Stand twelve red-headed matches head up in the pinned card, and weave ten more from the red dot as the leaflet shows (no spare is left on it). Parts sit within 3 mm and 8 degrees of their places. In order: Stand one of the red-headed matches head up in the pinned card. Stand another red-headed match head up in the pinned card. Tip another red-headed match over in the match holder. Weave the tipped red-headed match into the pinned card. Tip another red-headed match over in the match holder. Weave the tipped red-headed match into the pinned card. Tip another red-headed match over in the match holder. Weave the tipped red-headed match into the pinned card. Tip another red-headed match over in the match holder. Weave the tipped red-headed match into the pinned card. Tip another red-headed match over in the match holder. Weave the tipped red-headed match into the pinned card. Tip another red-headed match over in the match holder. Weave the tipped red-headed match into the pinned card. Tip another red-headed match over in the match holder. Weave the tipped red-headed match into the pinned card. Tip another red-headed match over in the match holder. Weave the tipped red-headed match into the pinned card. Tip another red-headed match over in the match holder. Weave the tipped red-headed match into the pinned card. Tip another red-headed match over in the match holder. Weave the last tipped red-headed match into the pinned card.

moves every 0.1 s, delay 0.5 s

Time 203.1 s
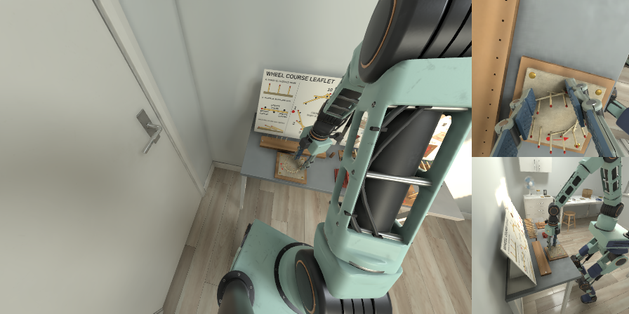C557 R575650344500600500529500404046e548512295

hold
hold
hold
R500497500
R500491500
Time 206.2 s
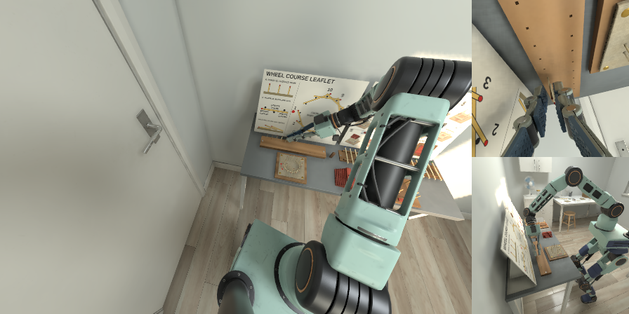C557 R570647377431570516478500402013e579539312

hold
hold
hold
hold
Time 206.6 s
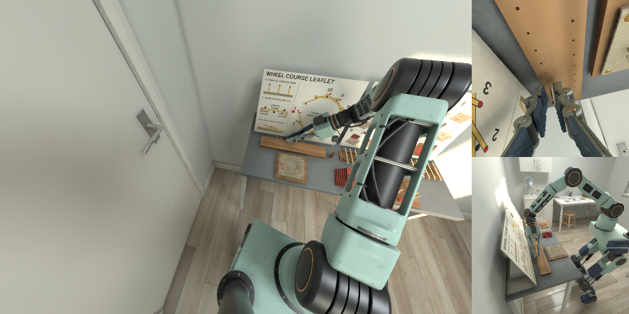C557 R570647377431570516478500403013e580539312

hold
hold
hold
R500491500
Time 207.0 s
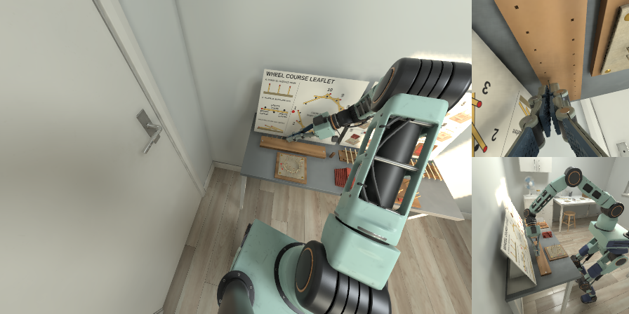C557 R569647377431570516478500403001e579539312

R499480500499500499500
R493470499495501492500e472473493
R484467498489503483500
R470474496484504474500
R460486495481505467500e434470487
R454492497481507463500e438482490
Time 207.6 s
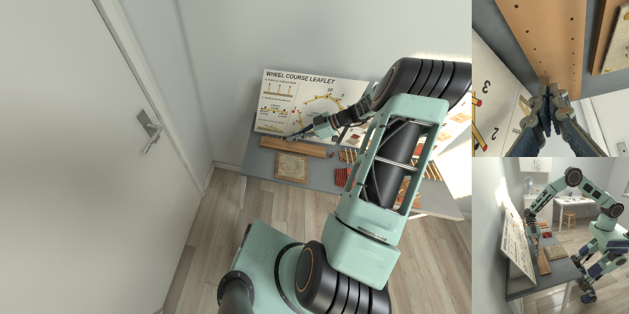C557 R569645377431571516478500403001e578536311

R455493498482508461500e435500500
R457500499483508461500e427521511
R456508500485508459500
R465521500487507461500
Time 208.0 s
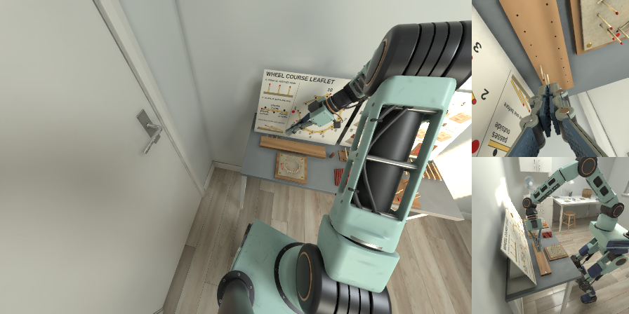C557 R560633375455589504471490405001e554522306

R478533501489506465500
R489537501493505474500
R495532500496502484500
R498523499498501493500
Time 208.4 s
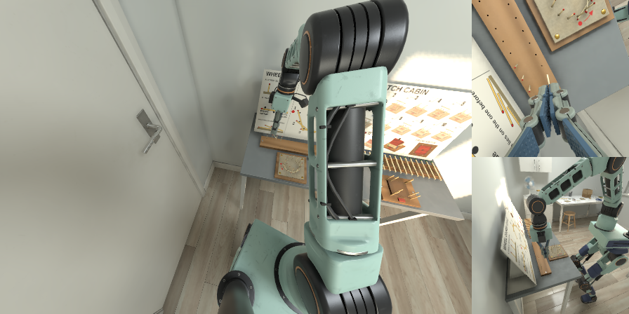C557 R543632374502598483455486412001e532524307

R499516500
R500509500
R500504500
R500502500
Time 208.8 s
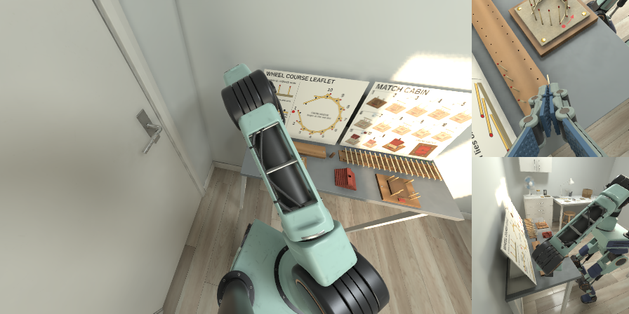C557 R532645373548580465443499418001e507556318

hold
hold
R500500500500500500510
R500500500500500500506
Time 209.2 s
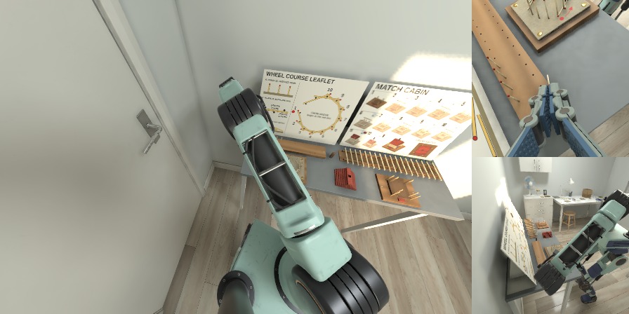C557 R532651373551578463442500418001e507560319

hold
hold
hold
hold
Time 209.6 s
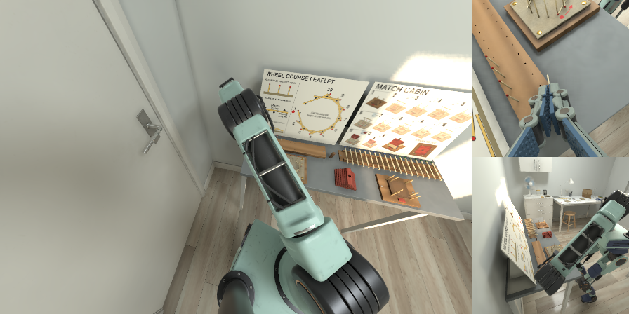C557 R532651373551578463442500418001e507560319

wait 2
R500500500
R499495499
R499490498
R499491499
hold
R500499500
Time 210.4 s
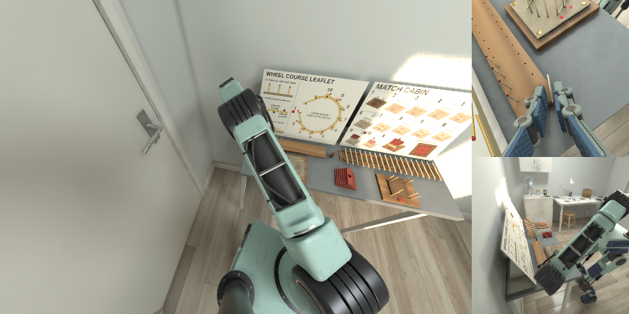C557 R532651373551578463442500418012e507560319

hold
R500500499501500500540
R500499499504504500540
R500497499509509500540
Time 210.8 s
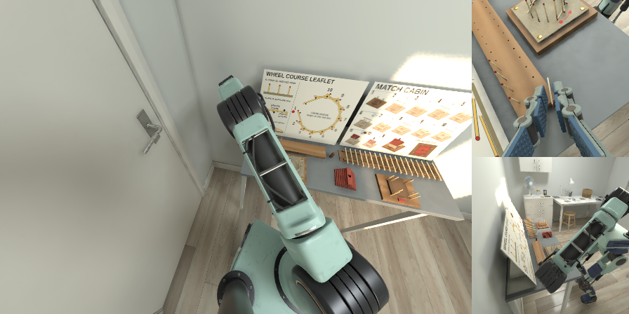C557 R531648373551578464442500418012e506558319

R501495498515517500536e497478489
R501493497520524501500e497471485
R502493497523530502500
R503494497523533503500
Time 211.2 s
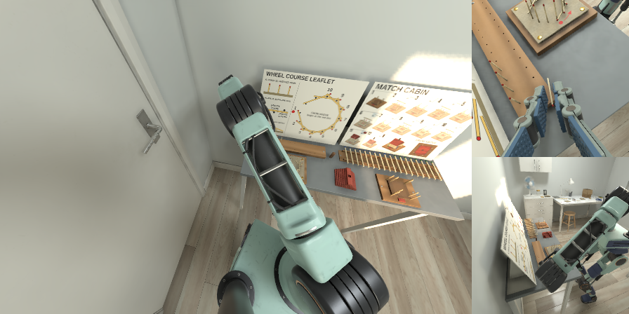C557 R531648373551578464442501419014e506557318

R504496497523535504500
R504498497521536506500
R504501497518536507500
R504504498517537508500e507481488
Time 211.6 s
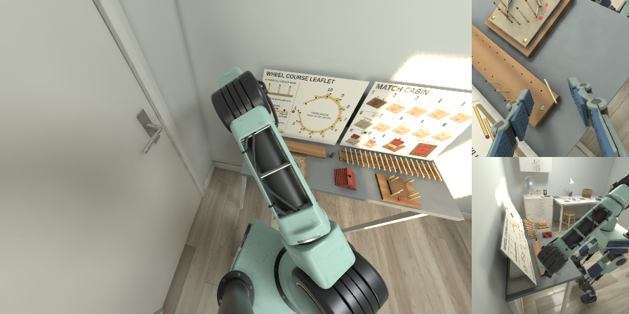C557 R531646372541587471421518442054e505548314

R503505499514535509500e507485491
R501505499511531509500
R501508499508524507500
R500511499505517506500
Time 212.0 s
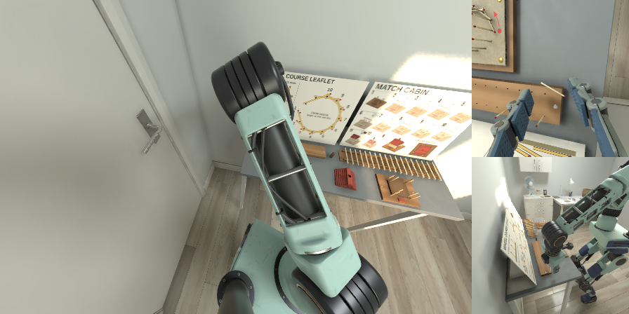C557 R533644371521596485402522499054e508534306

R500512500502509503500
R500510500
R500507499
R500504500
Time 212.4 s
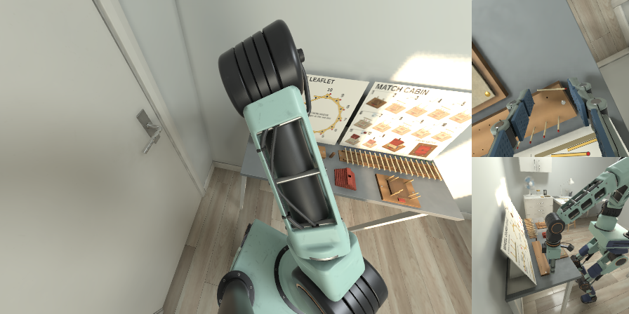C557 R534647370504600497414505550054e511527302

hold
hold
R500500500
hold
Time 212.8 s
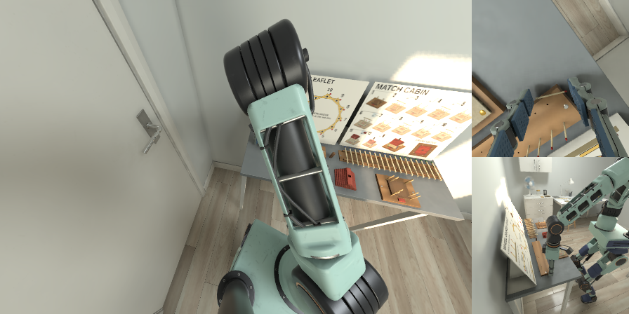C557 R534652370500600500420500560054e513528304

R500500500500500500488
hold
hold
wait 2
R500500500500500500495
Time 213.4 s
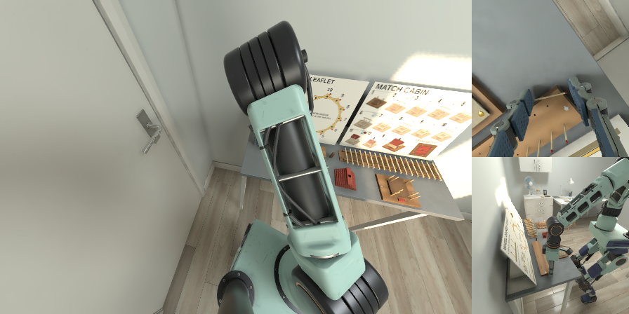C557 R534652370500600500420500560054e513528304

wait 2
R500491500500498500500
R501481500500493500500
R502473499500479500500
R503470498499465500500
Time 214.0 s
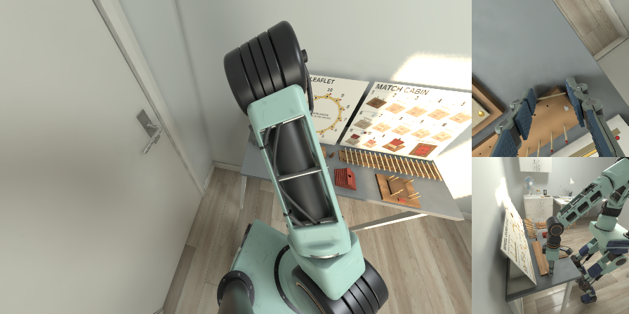C557 R534652370500600500420500560046e513528304

R510475494499457500500e518481488
R517482490499454500500e521483490
R521491487499452501500e525485492
R523497487499452500500
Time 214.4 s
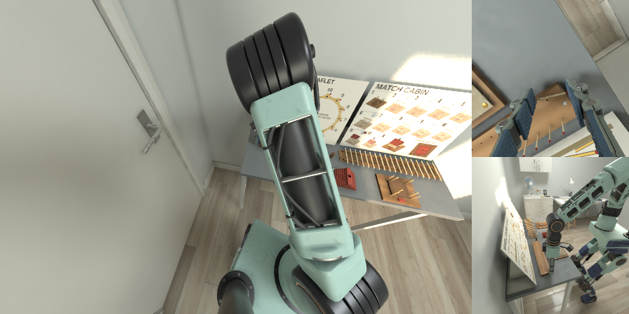C557 R535645370500600501411500547046e515523301

R523500488499452500500
R521500488499453500500
R521500489499453500500
R521500489499452500500
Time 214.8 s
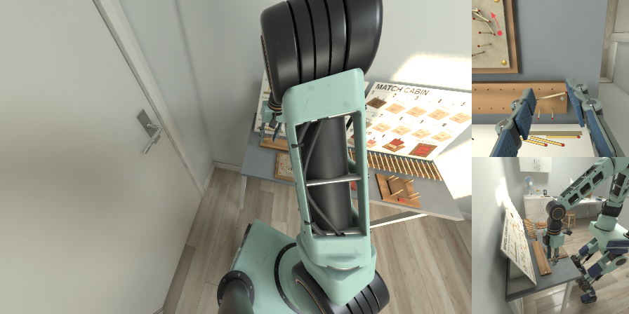C557 R540637367500600501401500489046e522517297

R520500489499453500500e519494495
R520500489500453500500e518495494
R520501489500453500500e519495493
R521500488499454500500e520496493
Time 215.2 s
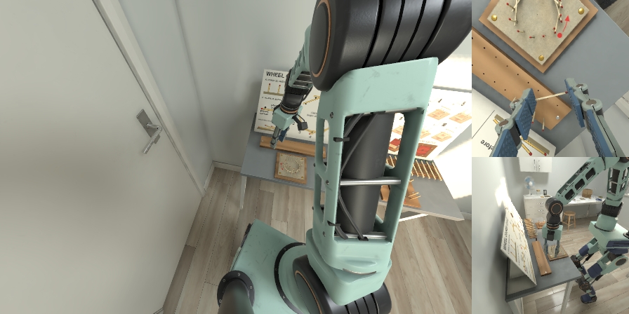C557 R551636361500600500441500420046e536511294

R521500488499456500500e519496493
R521501487500460500500e518496492
R520502487500467500500e516496493
R517504487499475500500e513498495
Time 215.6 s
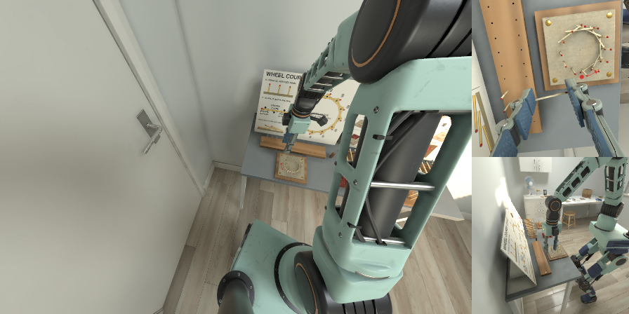C557 R560636356500600500509500400046e545509291

R512506491499486500500e508500499
R506507496500496500500e503502501
R502506498e501502502
R500504499e500501502
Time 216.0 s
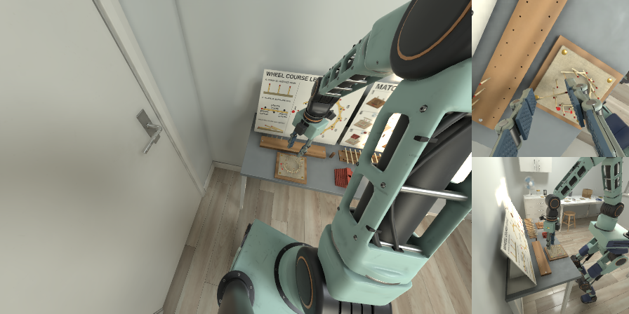C557 R569637351500600500564500423046e553507288

R500502500500500500500
hold
hold
hold
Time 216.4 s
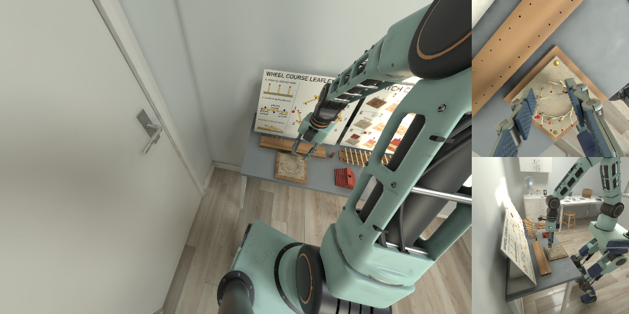C557 R572639348500600500573500432046e555507288

R500501500
R500502500
R500505500500499500500
R500508500
R500511500
R500512500
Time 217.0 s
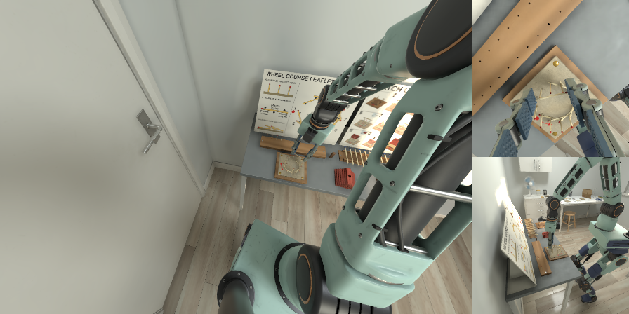C557 R572640348500600500573500432046e555508288

R500512500
R500511500
R500509500
R499507500
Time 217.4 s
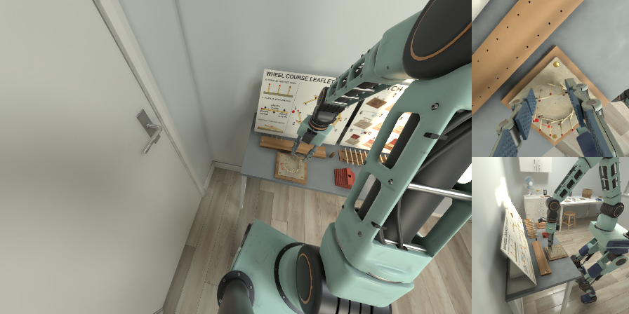C557 R572643348500600500574500432046e556509290

R499504500
R500503500
hold
hold
